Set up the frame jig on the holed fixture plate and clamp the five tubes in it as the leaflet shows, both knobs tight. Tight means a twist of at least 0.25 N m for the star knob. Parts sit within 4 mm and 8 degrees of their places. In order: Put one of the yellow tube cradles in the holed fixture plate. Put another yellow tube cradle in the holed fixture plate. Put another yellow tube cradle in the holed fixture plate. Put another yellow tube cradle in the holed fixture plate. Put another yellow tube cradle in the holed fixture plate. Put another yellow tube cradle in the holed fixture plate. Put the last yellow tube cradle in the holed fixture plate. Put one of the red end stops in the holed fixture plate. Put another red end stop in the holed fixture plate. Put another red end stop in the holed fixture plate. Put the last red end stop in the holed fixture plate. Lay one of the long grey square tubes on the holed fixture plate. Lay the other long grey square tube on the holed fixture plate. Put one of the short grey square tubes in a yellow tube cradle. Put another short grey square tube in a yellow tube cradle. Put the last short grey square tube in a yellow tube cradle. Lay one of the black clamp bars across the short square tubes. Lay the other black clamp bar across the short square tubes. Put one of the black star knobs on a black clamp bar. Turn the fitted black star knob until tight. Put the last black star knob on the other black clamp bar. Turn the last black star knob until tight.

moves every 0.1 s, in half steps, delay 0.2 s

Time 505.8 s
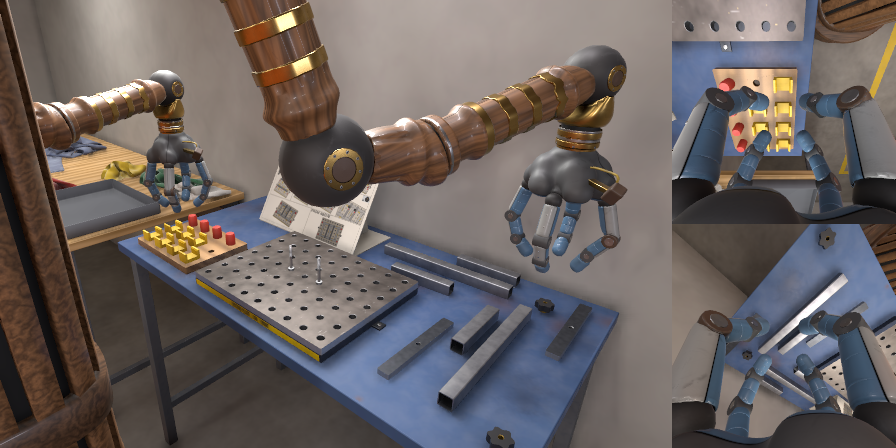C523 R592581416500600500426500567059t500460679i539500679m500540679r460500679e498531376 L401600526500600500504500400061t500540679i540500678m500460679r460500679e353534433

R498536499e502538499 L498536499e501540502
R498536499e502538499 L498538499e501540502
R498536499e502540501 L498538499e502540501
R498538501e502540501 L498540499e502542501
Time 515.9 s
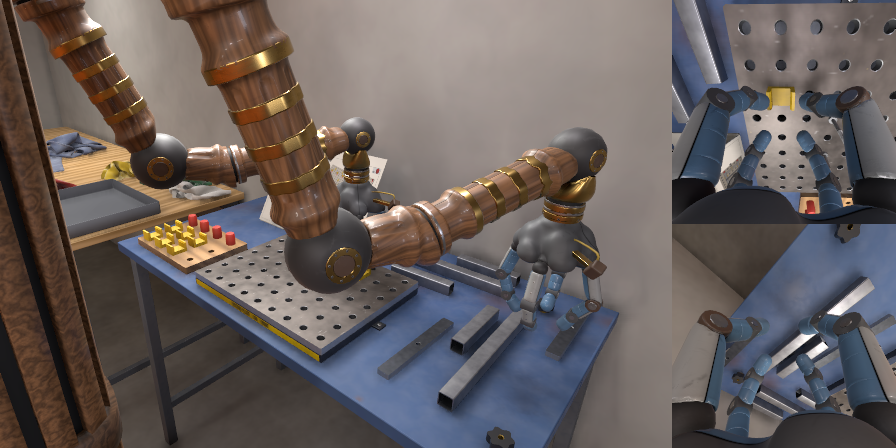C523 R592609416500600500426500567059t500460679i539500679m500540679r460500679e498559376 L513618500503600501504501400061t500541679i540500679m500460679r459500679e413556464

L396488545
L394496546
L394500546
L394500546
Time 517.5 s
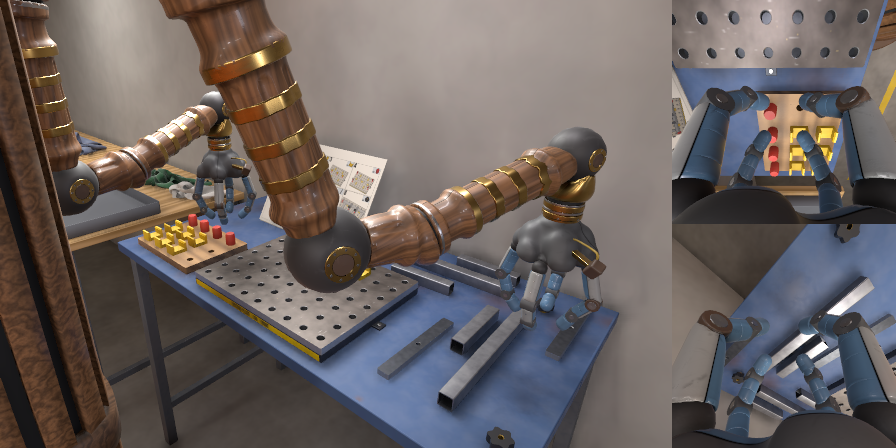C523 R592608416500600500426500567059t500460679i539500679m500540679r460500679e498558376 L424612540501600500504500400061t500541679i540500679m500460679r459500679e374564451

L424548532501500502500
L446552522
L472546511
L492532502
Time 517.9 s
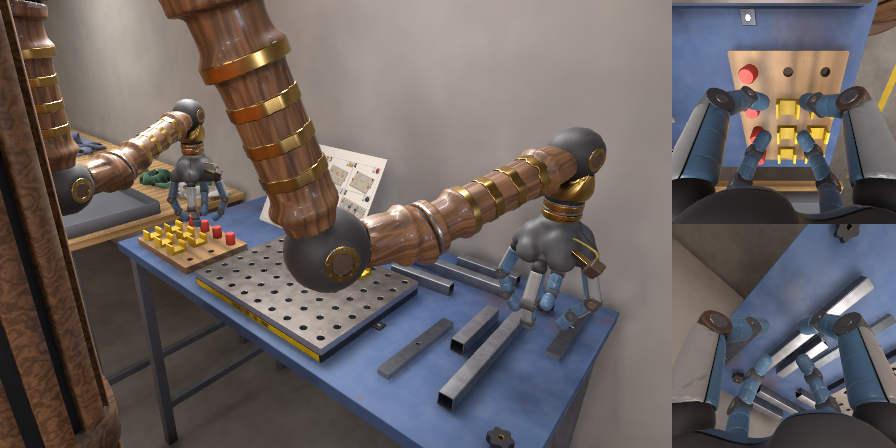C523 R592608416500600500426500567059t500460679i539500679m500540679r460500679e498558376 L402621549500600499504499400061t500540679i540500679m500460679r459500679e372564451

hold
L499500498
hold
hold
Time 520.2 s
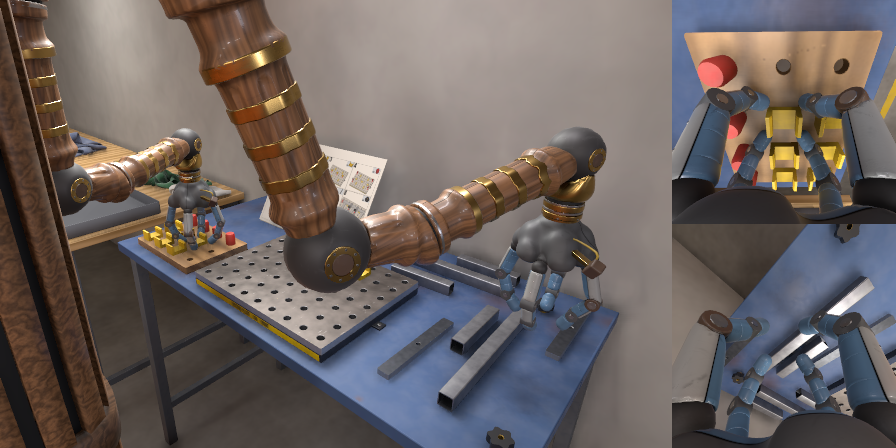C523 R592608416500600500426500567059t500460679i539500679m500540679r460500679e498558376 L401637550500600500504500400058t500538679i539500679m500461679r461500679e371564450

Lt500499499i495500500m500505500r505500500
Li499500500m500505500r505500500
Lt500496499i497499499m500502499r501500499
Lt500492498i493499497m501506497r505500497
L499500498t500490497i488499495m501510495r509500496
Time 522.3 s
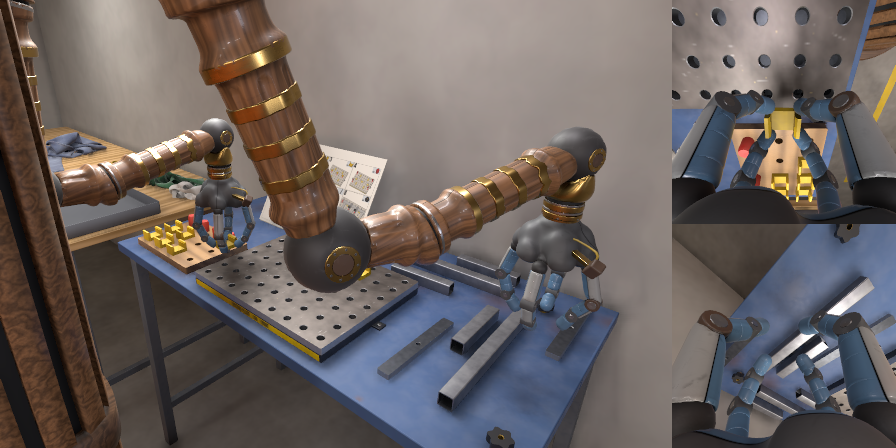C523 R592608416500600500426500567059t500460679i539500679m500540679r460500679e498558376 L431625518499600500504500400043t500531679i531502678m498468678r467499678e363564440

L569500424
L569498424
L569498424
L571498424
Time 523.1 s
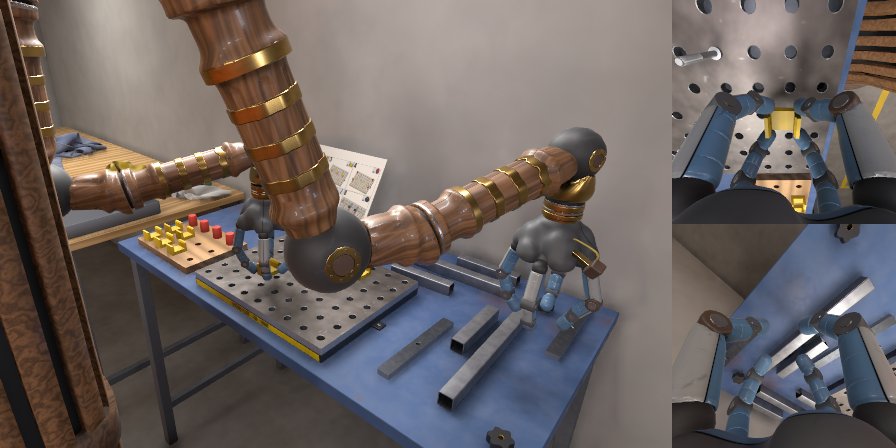C523 R592608416500600500426500567059t500460679i539500679m500540679r460500679e498558376 L464625483499600500504500400044t500531679i531501678m498468678r467499678e368564442

L564502430i491493496m506510496
L556504438
L540506455
L525508471
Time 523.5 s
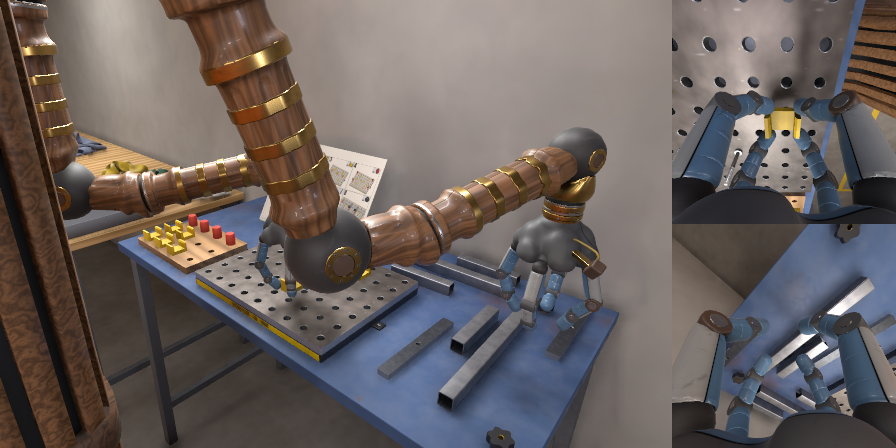C523 R592608416500600500426500567059t500460679i539500679m500540679r460500679e498558376 L481626466499600501505501400044t500531679i531501678m498468678r467499678e379564447

L511504487
hold
hold
Lt499493497m507510495
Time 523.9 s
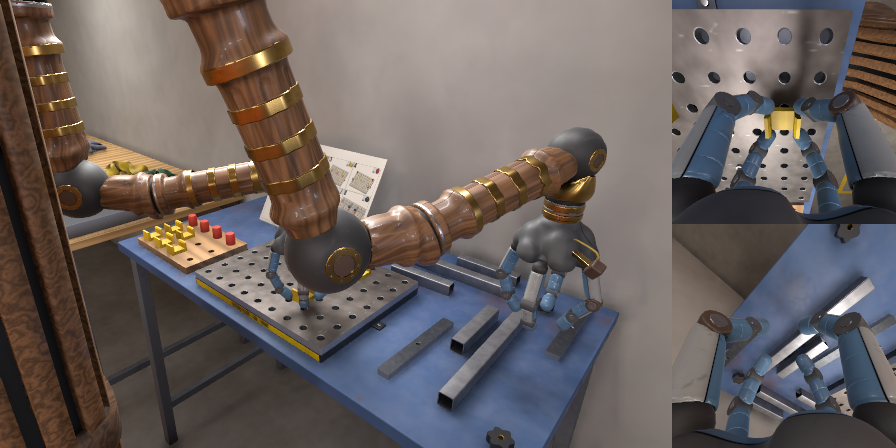C523 R592608416500600500426500567059t500460679i539500679m500540679r460500679e498559376 L485628462499600500505500400044t500531679i531501678m498468678r467499678e382564448

hold
hold
L496498499
hold
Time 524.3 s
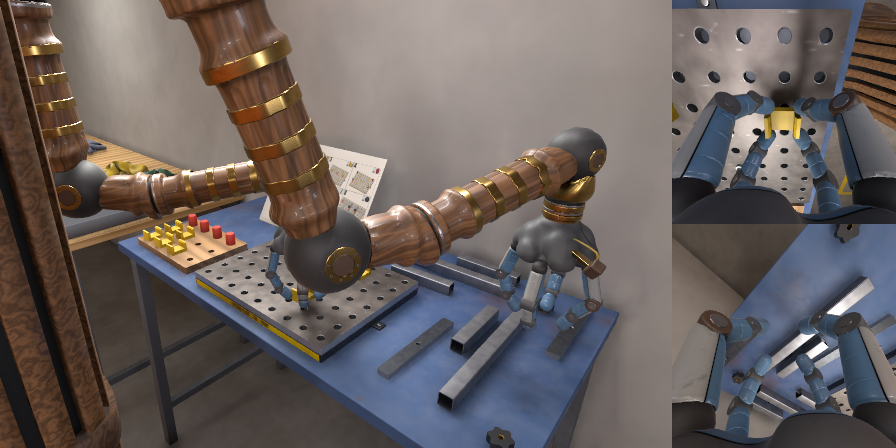C523 R592608416500600500426500567059t500460679i539500679m500540679r460500679e498559376 L485628462500600500505500400044t500531679i531501678m499468678r467499678e381564448

hold
hold
L496502499499498498500
L495506497
L497508497
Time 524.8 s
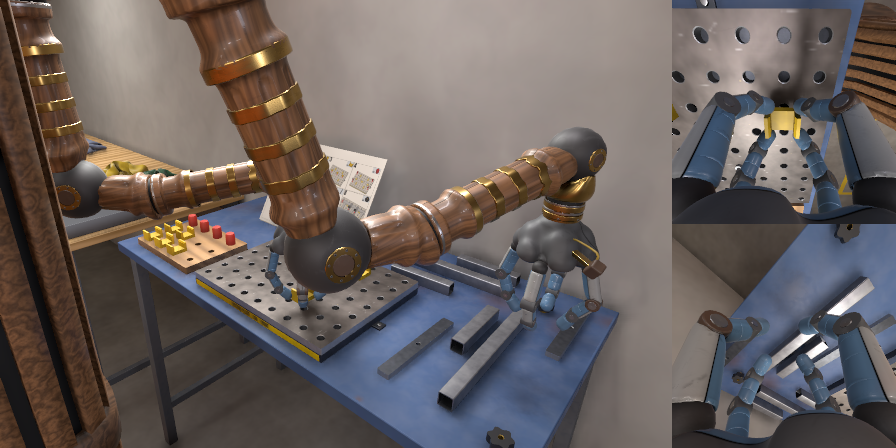C523 R592608416500600500426500567059t500460679i539500679m500540679r460500679e498558376 L484628462500600500505500400044t500531679i531501678m499468678r467499678e381564447

L498508499
L498510499
L498514499
L498516501
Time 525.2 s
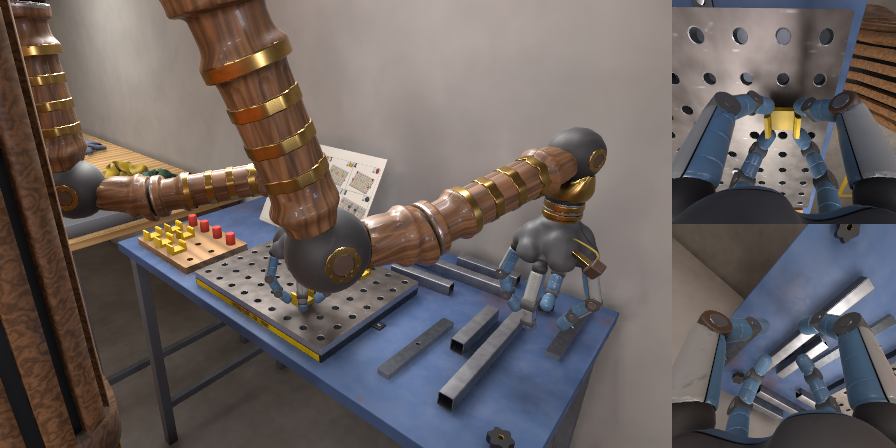C523 R592608416500600500426500567059t500460679i539500679m500540679r460500679e498559376 L484630461500600500506500400044t500531679i531501678m499468678r467499678e380564447

L498514501
L496506501
hold
L496500499
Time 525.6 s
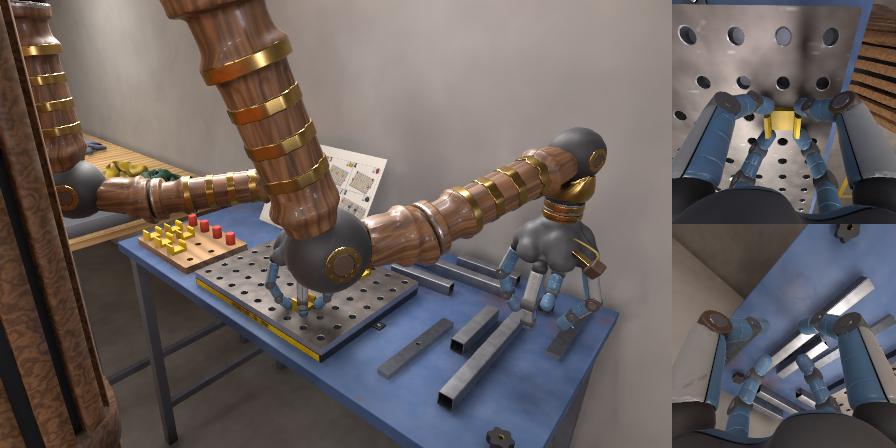C523 R592608416500600500426500567059t500460679i539500679m500540679r460500679e498558376 L484634461500600500505500400044t500531679i531501678m499468678r467499678e381564447

hold
Lt499494498i493496497m504508497r508504497
Lt500498499i497498499m502503499r503502499
Lt500501500i501500500m500499500r499500500
L498500501t500501500m500499500r499501500
Lt500502500i502499500m500498500r498501500
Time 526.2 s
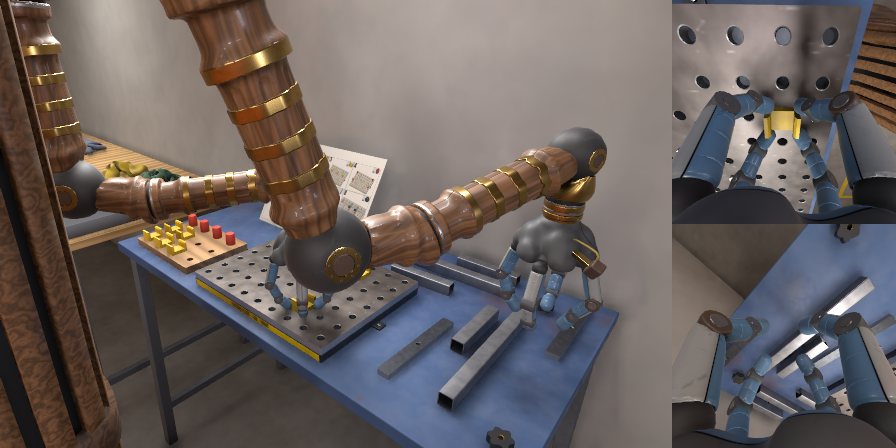C523 R592608416500600500426500567059t500460679i539500679m500540679r460500679e498558376 L484634461501600500506500400045t500532679i532502678m499467678r467498678e380564447

Lt500503500i502499500m501498500r498501500
Lt500507500i506499500m501494500r494501500
Lt500509500i507499500m501493500r494501500
Lt500508500i505499500m501495500
Lt500506500m501498500
Lr498500500
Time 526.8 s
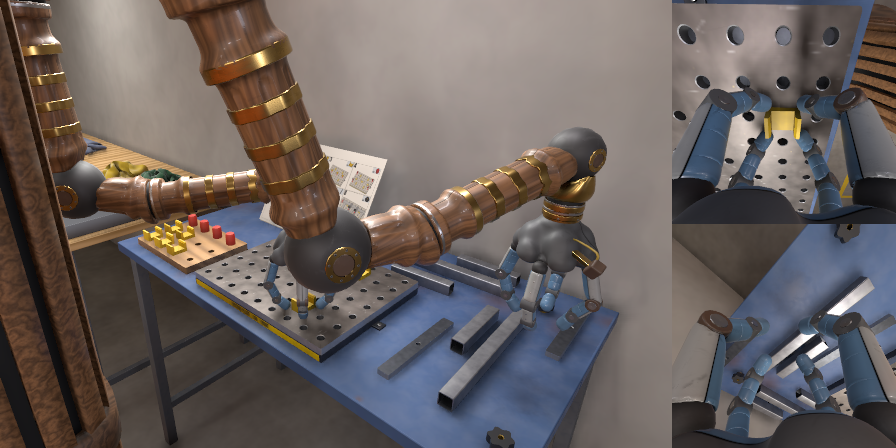C523 R592608416500600500426500567059t500460679i539500679m500540679r460500679e498558376 L484634461500600500506500400057t500538679i538501678m499462678r461500678e380564447

Lt500501500i499500500r501500500
L496496499t500495499i494500499m500505499r505500499
L496482499t500491498i490500497m500510497r510500497
L496468501t500491497i490500496m500511496r510500496
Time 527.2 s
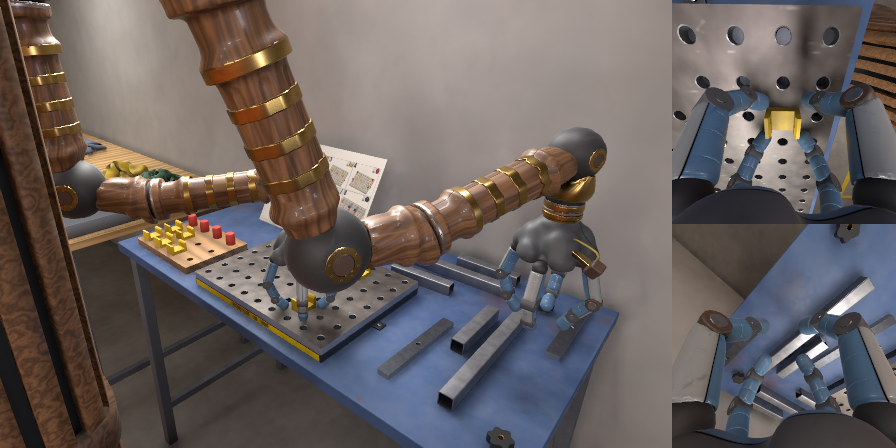C523 R592608416500600500426500567059t500460679i539500679m500540679r460500679e498558376 L484633461500600500505500400063t500543678i539500678m500460678r461500678e380564447

L493460506t500494498i492500497m500508497r508500497
L483458513t500504502i508499502m501492503r492500503
L459468531i512498504r490500504
L434482550i510499503m500491503
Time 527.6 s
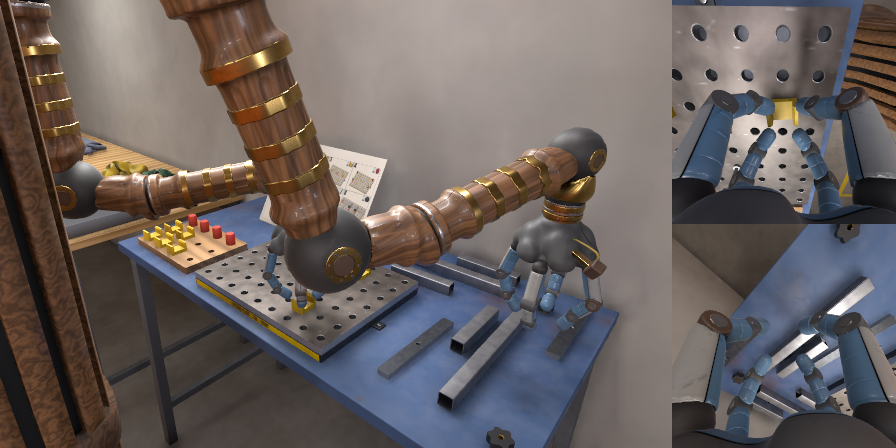C523 R592608416500600500426500567059t500460679i539500679m500540679r460500679e498558376 L483627462501600500505500400045t500534676i530501675m500470675r470500675e380564447

L420492560i503500501
L415498563
L414502566
L414504566i499500500
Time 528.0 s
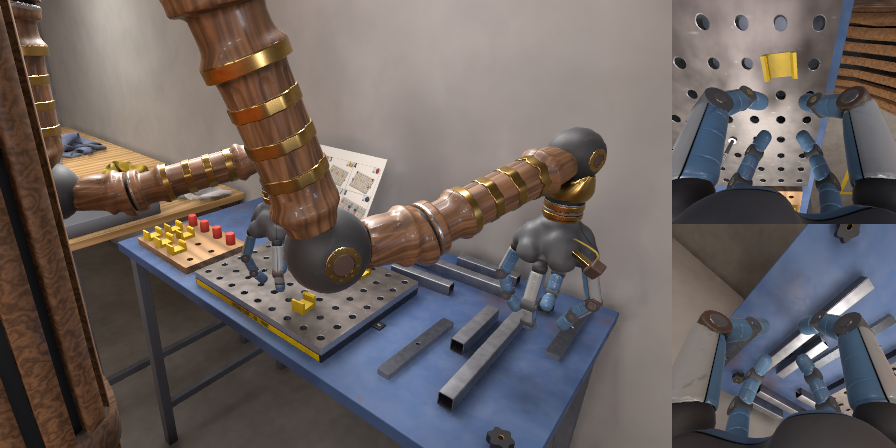C523 R592608416500600500426500567059t500460679i539500679m500540679r460500679e498559376 L469623473501600500505499400061t500540679i541500679m500460679r460500679e371564443

L414504566501500502500
L416504567
L416504567
L414504566
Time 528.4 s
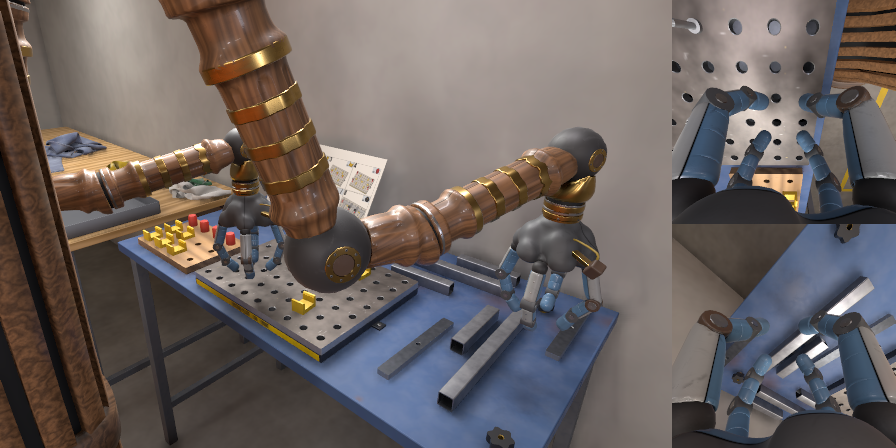C523 R592608416500600500426500567059t500460679i539500679m500540679r460500679e498558376 L450624488501600499505499400061t500540679i540500679m500460679r460500679e361563436

L414506566
L416504565e485498498
L416504565
L416504565
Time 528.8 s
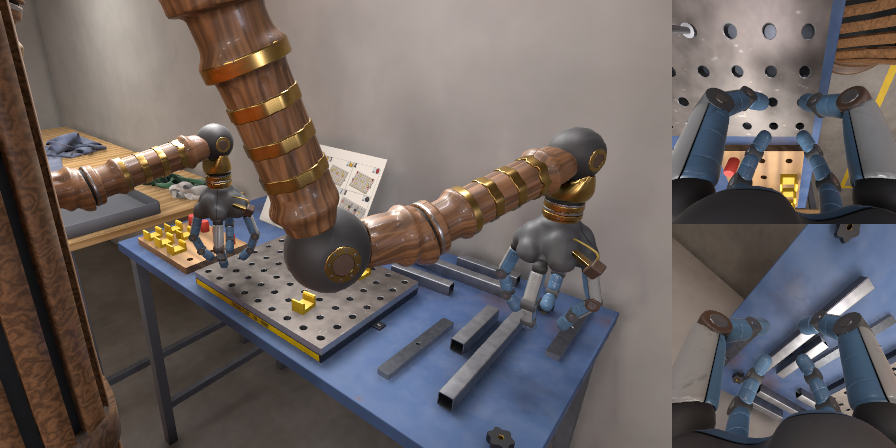C523 R592608416500600500426500567059t500460679i539500679m500540679r460500679e498559376 L429625505501600499505499400061t500540679i540500679m500460679r460500679e355562432

L414504566
L416504565
L416504565
L415504563
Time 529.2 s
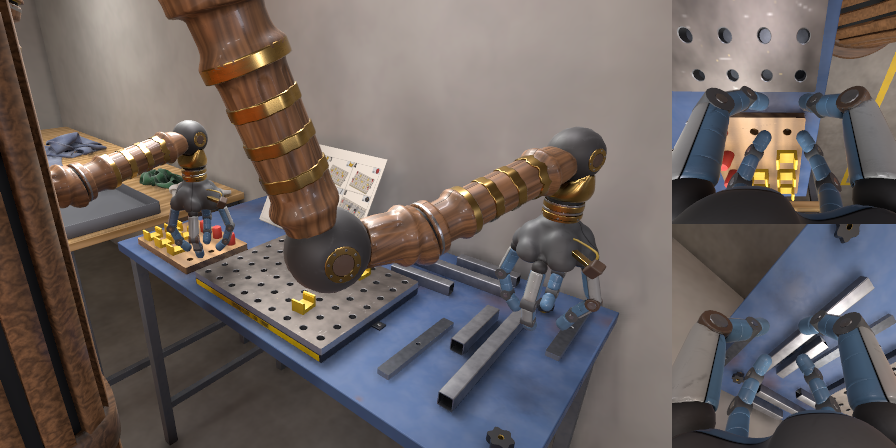C523 R592608416500600500426500567059t500460679i539500679m500540679r460500679e498559376 L413626518501600499505499400061t500540679i540500679m500460679r460500679e354562432

L420504560
L430502555
L446502541
L464500528
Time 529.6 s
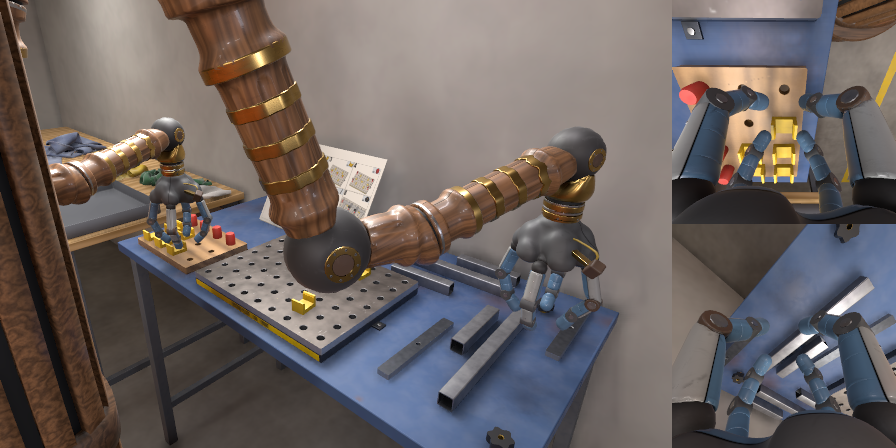C523 R592608416500600500426500567059t500460679i539500679m500540679r460500679e498559376 L395627532501600499505499400061t500540679i540500679m500460679r460500679e356563435

L483500513
L494498502
hold
hold
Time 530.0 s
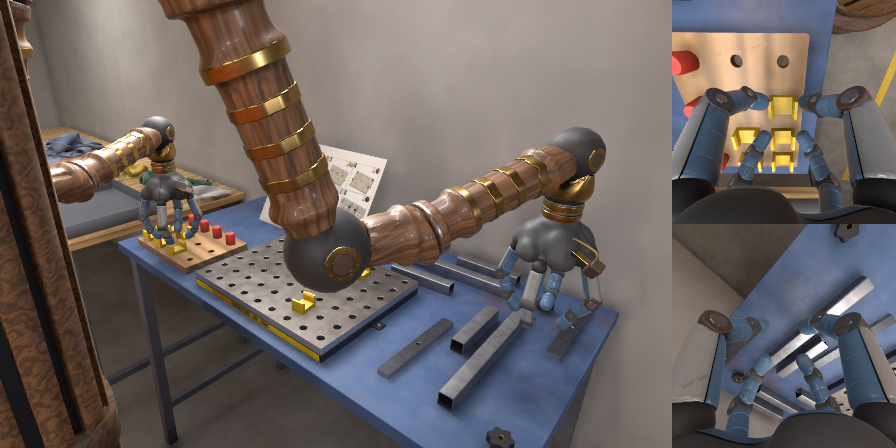C523 R592608416500600500426500567059t500460679i539500679m500540679r460500679e498559376 L389627537501600499505499400061t500540679i540500679m500460679r460500679e359563438

hold
L498500501500502500500
L500506500
L502518501
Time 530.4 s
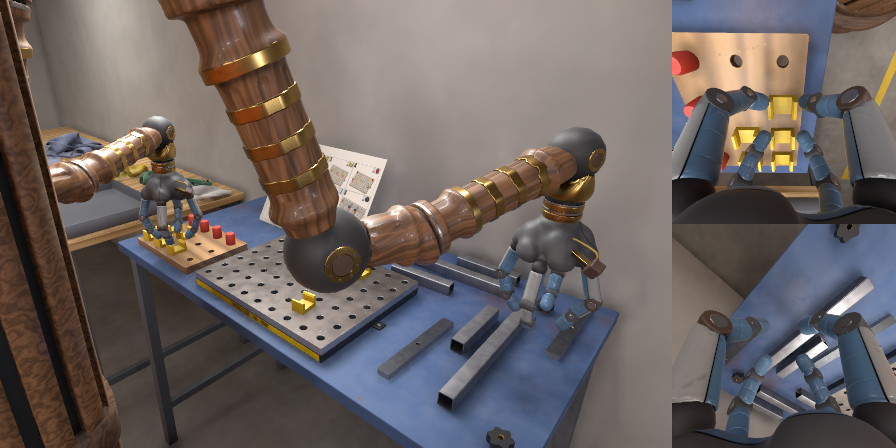C523 R592608416500600500426500567059t500460679i539500679m500540679r460500679e498559376 L389627537500600500505500400061t500540679i540500679m500460679r460500679e359563438

L502528501502500501500
L500532500
L498532499
L498528499
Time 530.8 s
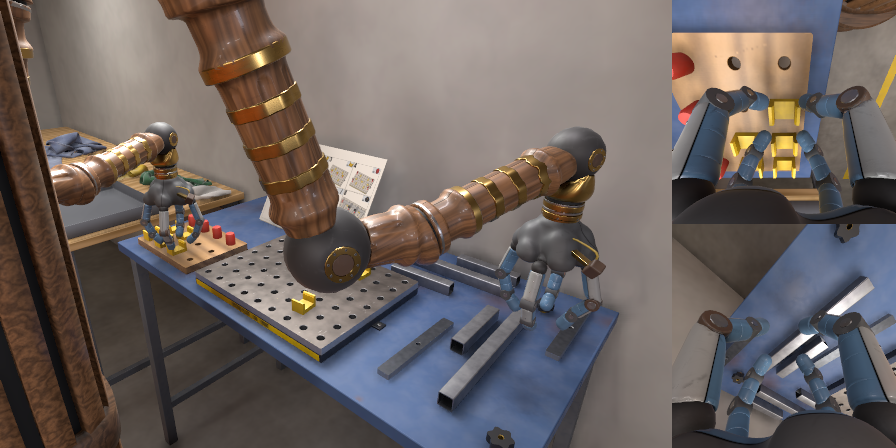C523 R592608416500600500426500567059t500460679i539500679m500540679r460500679e498559376 L389633538499600500504500400061t500540679i540500679m500460679r460500679e359563438

L499520498
hold
hold
Lt500498500i497500500m500502500r502500500
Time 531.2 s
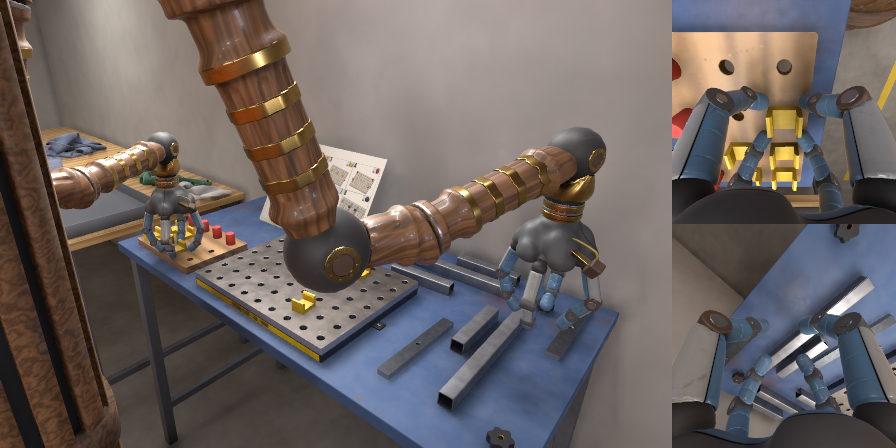C523 R592608416500600500426500567059t500460679i539500679m500540679r460500679e498559376 L389637537500600500504500400061t500540679i540500679m500460679r460500679e359563438

Lt500496500i495500500m500504500r504500500
Lt500496500i495500500m500504500r504500500
Lt500496500i495500500m500505500r505500500
Lt500496500i495500500m500505500r505500500
Lt500496500i494500500m500505500r505500500
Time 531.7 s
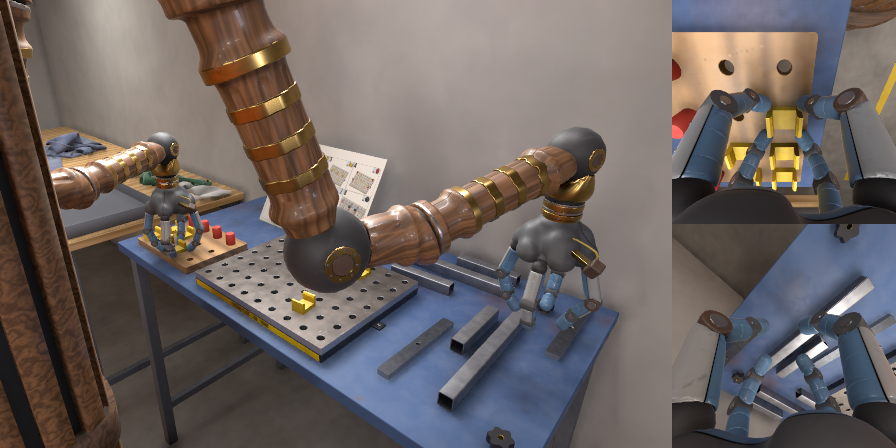C523 R592608416500600500426500567059t500460679i539500679m500540679r460500679e498559376 L389637537500600500504500400053t500536679i536500679m500463679r463500679e359563438

Lt500499500i498500499m500501500r501500500
Lt500497499i494500498m500505498r505501498
Lt500494497i490500495m501509496r509501496
Lt500492496i487500494m501512494r512501494
L498496499m501511495r511501495
L498482499i489498496r510502496
L499466498
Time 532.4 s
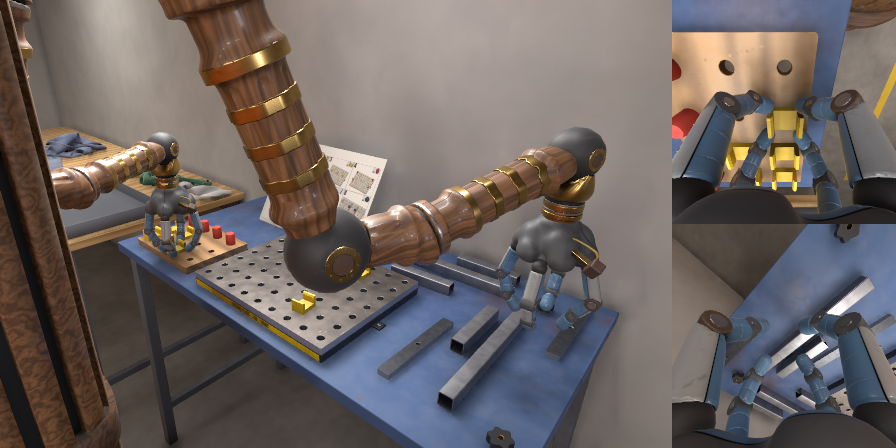C523 R592608416500600500426500567059t500460679i539500679m500540679r460500679e498559376 L389637537500600500504500400046t500533678i532501678m499467678r467499678e359563438

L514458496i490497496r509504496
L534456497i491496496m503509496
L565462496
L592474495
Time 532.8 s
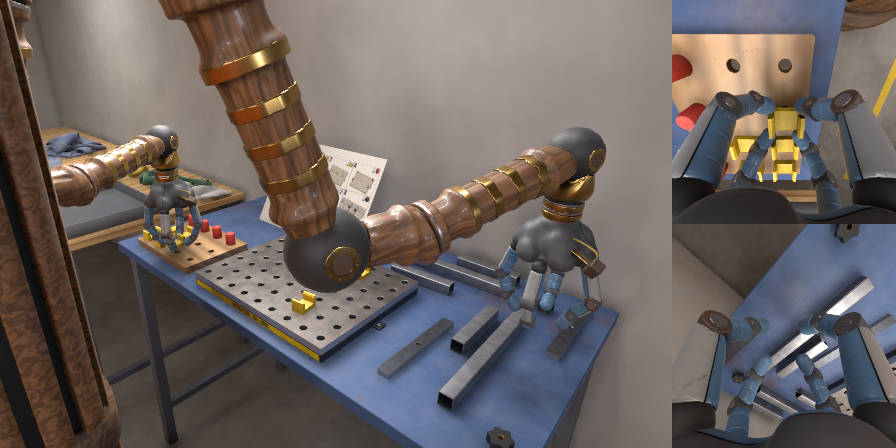C523 R592608416500600500426500567059t500460679i539500679m500540679r460500679e498559376 L391631537500600501504501400045t500532678i531502678m498468678r468498678e359563437

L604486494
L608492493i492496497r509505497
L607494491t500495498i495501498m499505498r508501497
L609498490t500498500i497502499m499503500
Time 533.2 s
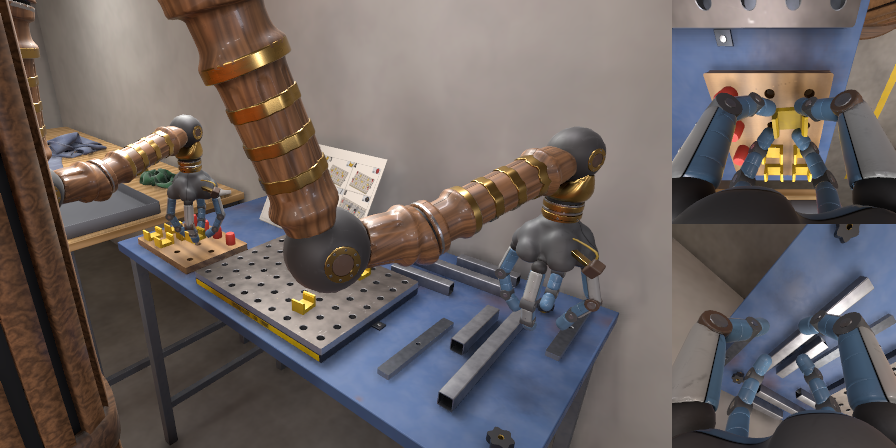C523 R592608416500600500426500567059t500460679i539500679m500540679r460500679e498559376 L409626536499600501504501400038t500531677i525499676m501473676r470499677e364564443

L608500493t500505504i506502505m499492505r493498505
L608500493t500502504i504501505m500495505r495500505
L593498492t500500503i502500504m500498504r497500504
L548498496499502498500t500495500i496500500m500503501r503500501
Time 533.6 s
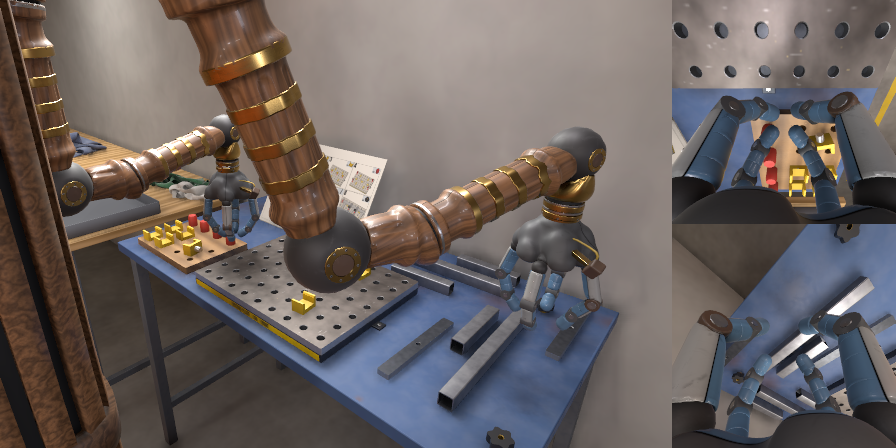C523 R592608416500600500426500567059t500460679i539500679m500540679r460500679e498559376 L434625535499600501505501400032t500527676i522500675m500476675r476500675e373565450

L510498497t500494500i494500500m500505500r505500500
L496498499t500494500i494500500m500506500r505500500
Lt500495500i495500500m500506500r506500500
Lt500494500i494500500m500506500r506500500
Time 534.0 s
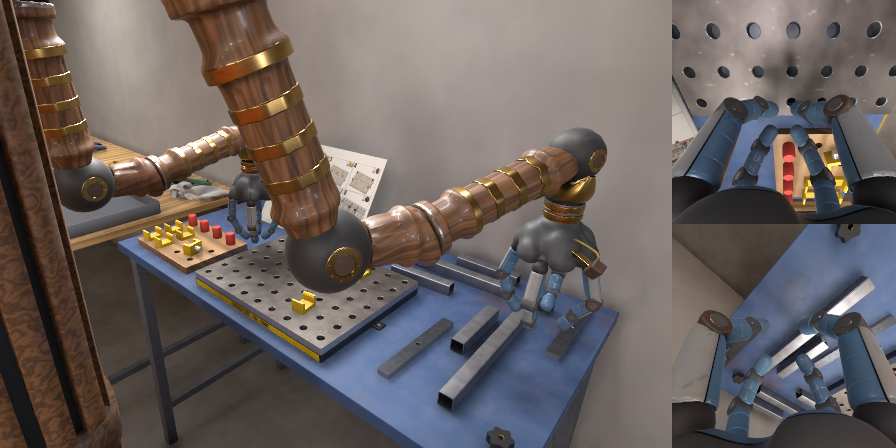C523 R592609416500600500426500567059t500460679i539500679m500540679r460500679e498559376 L447625534499600500504500400031t500525679i523500679m500475679r475500679e380564455

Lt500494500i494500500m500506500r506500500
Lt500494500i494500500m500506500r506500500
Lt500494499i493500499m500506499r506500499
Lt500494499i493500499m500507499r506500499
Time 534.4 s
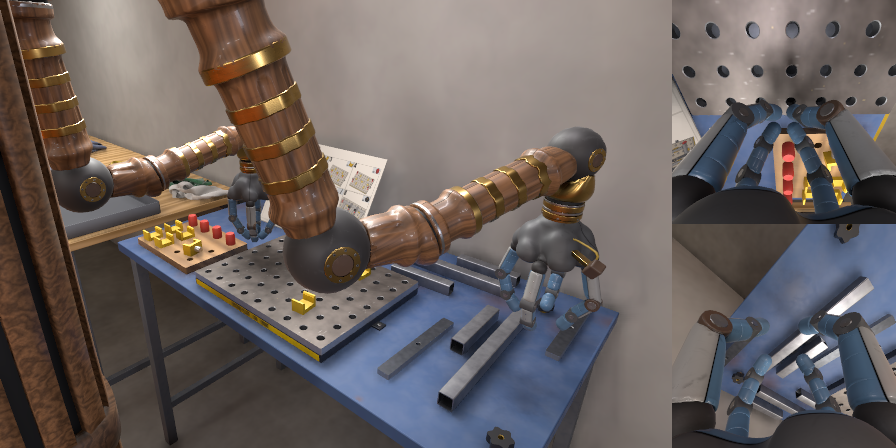C523 R592608416500600500426500567059t500460679i539500679m500540679r460500679e498559376 L447625534500600500504500400015t500516679i515500680m500482680r482500679e379564455

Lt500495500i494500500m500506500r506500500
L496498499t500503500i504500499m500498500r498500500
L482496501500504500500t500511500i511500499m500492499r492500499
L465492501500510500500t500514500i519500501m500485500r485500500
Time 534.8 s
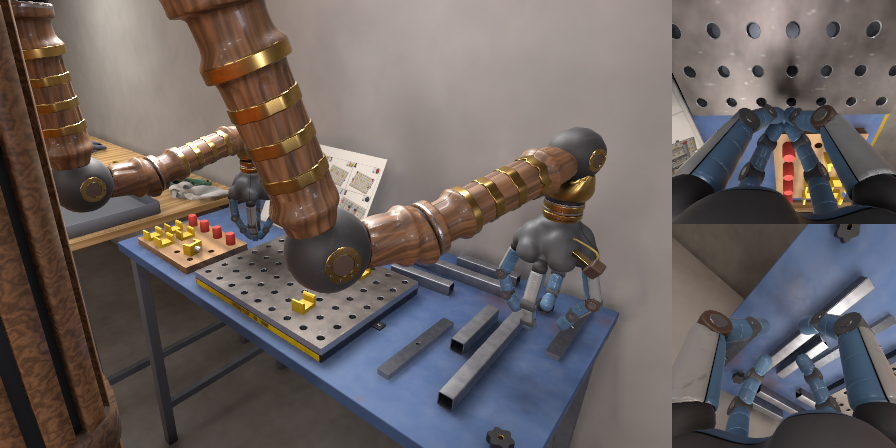C523 R592608416500600500426500567059t500460679i539500679m500540679r460500679e498559376 L447625534500600500504500400006t500512680i511500681m500487680r487500680e379564455

L443488502500516500500t500517500i518500500m500483500r482500500
L424486503500520500500t500517499i518500499m500482500r481500500
L410484505500524500500t500517500i517500499m500482500r482500500
L404482506500528500500t500513500i514500500m500485500r486500500
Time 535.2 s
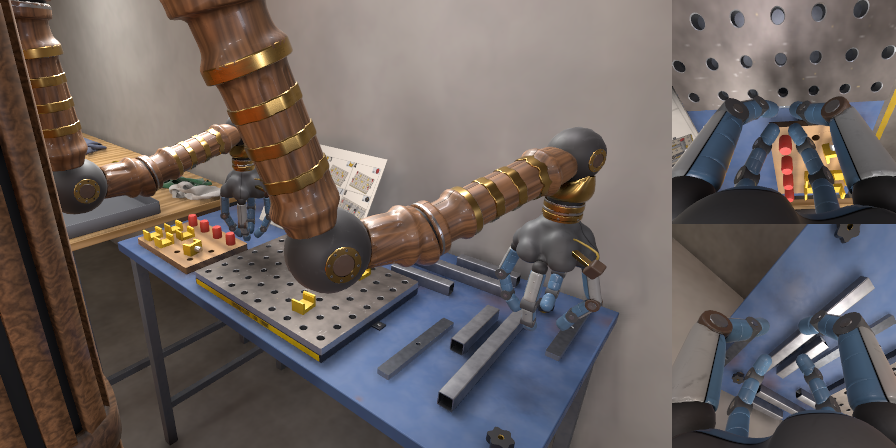C523 R592608416500600500426500567059t500460679i539500679m500540679r460500679e498559376 L438623534500600500494500400037t500529679i529500680m500472679r472500679e374565451

L403482507500528500500t500507500
L404482506498528501500
L410484505499524502500
L422486504501522502500
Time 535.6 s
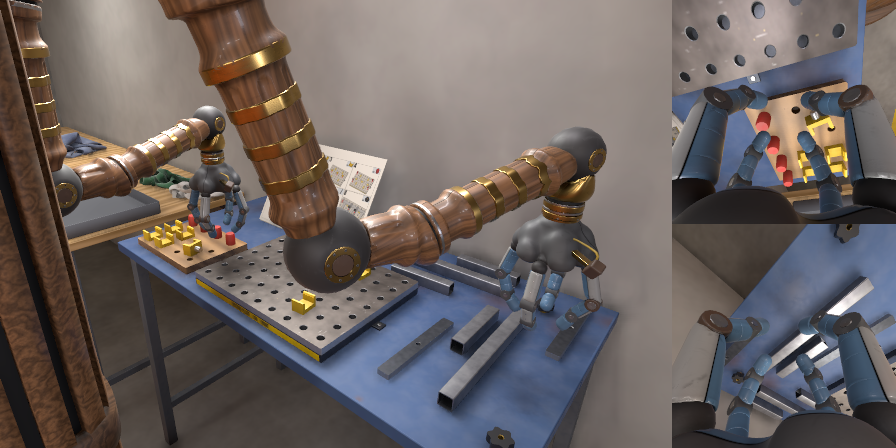C523 R592608416500600500426500567059t500460679i539500679m500540679r460500679e498559376 L420620536501600501476501403068t500544679i543500679m500457679r457500679e368564446

L443488502500516500500
R498498499 L461492502500510500500
L480496501
hold
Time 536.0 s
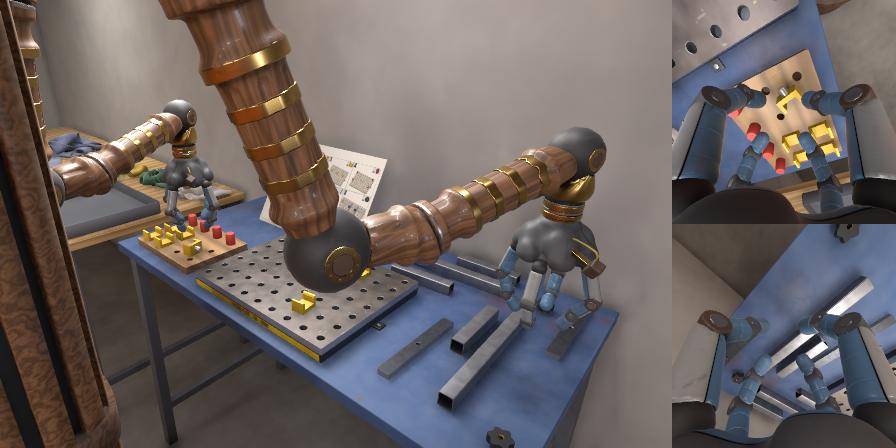C523 R592608416500600500426500567059t500460679i539500679m500540679r460500679e498559376 L403616537501600500460500408070t500545679i545500679m500455679r456500679e363564442

L498500499
hold
hold
hold
Lt500503501i505500501m500497501r494500502
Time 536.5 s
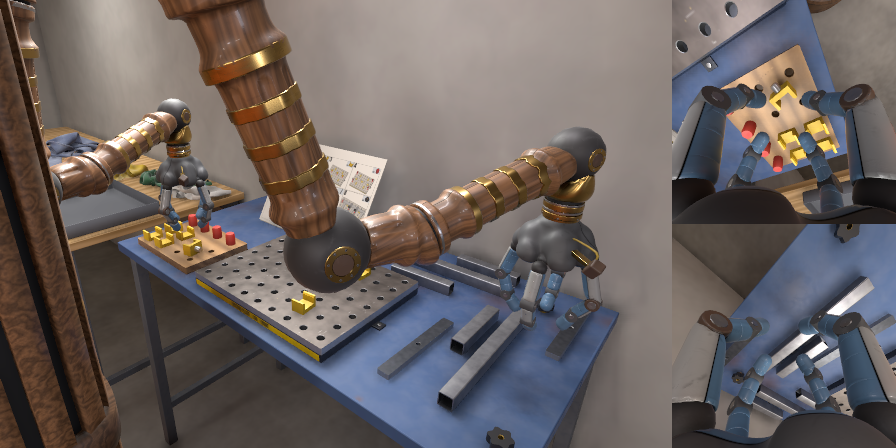C523 R592608416500600500426500567059t500460679i539500679m500540679r460500679e498559376 L400616537500600500458500409070t500545679i545500679m500455679r456500679e362564441

Lt500519505i521500504m500482504r477500504
Lt500537505i557500502m500460505r443500502
Lt500554499i580500488m500450500r421500488
Lt500545495i570500480m500453495r431500480
Li540500482
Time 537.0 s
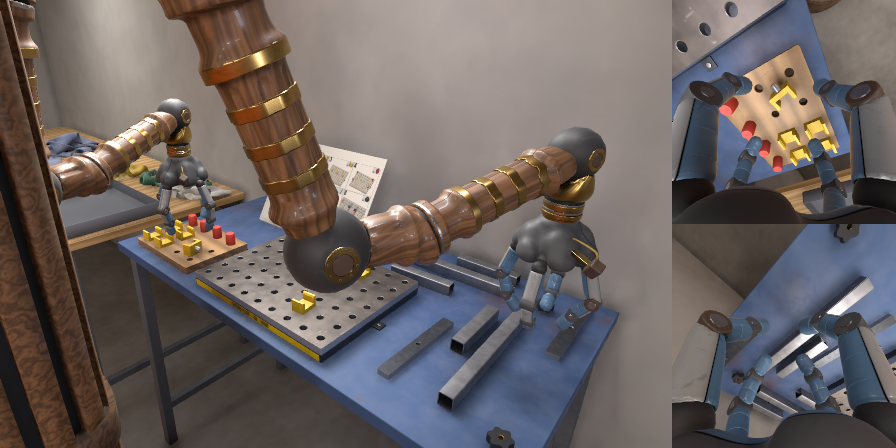C523 R592608416500600500426500567059t500460679i539500679m500540679r460500679e498559376 L400616537500600500458500409126t500573685i583500685m500428685r417500684e362564441

Lt500509498i516500489r484500489
Lt500503499i512500490r488500490
hold
Lr494500495
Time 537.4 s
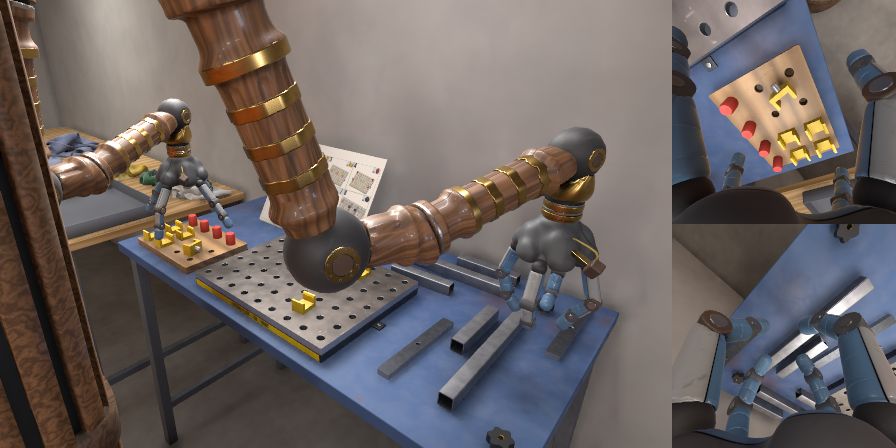C523 R592608416500600500426500567059t500460679i539500679m500540679r460500679e498559376 L400616537500600500458500409196t500609679i637500665m500391679r362500664e362564441

L498498499500504500500t500492500m500506500r497500498
L496498501498512501500t500487500m500511500
L496500501498512501500t500488500m500512500
L496500499500506500500t500492500m500511500
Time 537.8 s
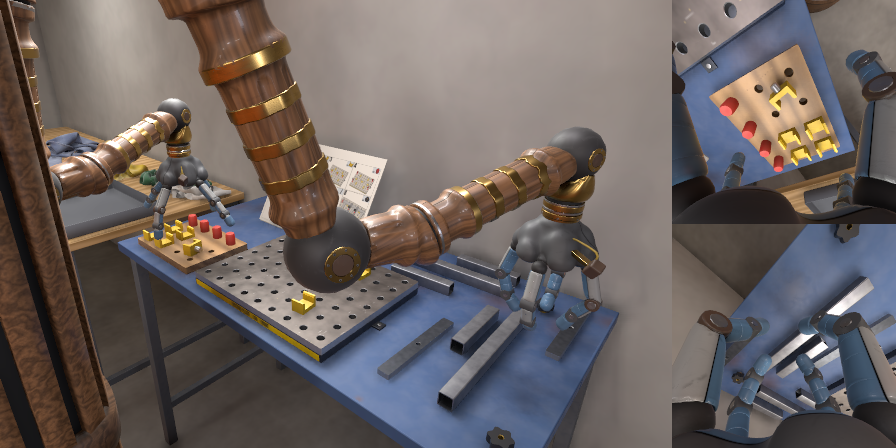C523 R592608416500600500426500567059t500460679i539500679m500540679r460500679e498559376 L400616537500600500456500410191t500605679i645500658m500394679r354500657e362564441

Lt500495500m500511500
L498498499t500496500m500511500
L500510500t500495500m500511500
L500530500t500493500m500512500
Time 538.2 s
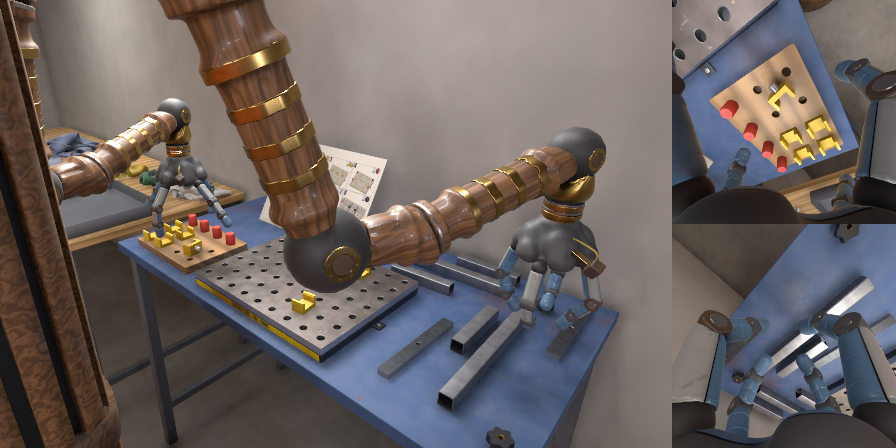C523 R592608416500600500426500567059t500460679i539500679m500540679r460500679e498559376 L400616537500600500452500412164t500593679i645500658m500409679r354500657e362564441

L498548499t500492500m500512500
L498560499t500492500m500512500
L498556499t500492500m500512500
L498544499t500492500m500512500
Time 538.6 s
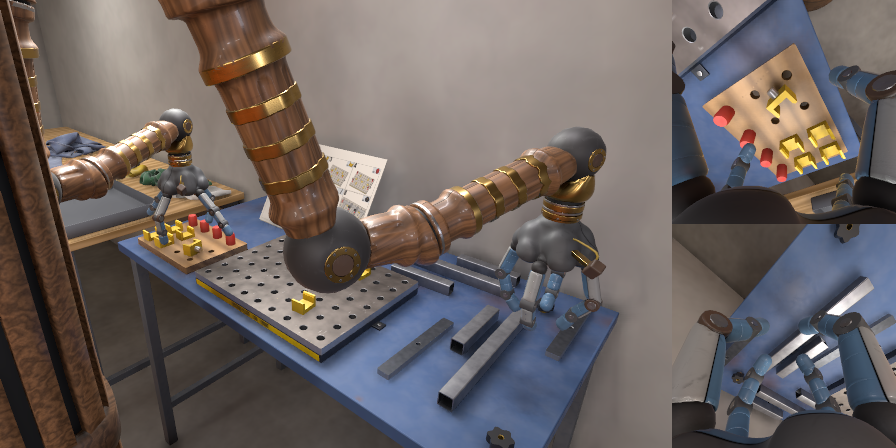C523 R592608416500600500426500567059t500460679i539500679m500540679r460500679e498559376 L400624537500600499452499412141t500585679i646500658m500424679r354500657e362564441

L498536499t500492500m500512500
L498532499t500492500m500512500
L498522499t500491500m500512500
L498508499t500489500m500512500
